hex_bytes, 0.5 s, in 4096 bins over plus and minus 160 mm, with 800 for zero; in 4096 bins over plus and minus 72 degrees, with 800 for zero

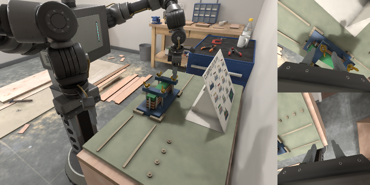R -167 345 354, 0 100 0, -63 0 -78, 50. L 195 410 827, 0 100 0, -16 0 -99, 54. Base. Camera 600, -1 54 84, 100 2 0

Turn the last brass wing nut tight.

7F87FF8018008008008BE2EAACF703806802266815800800800
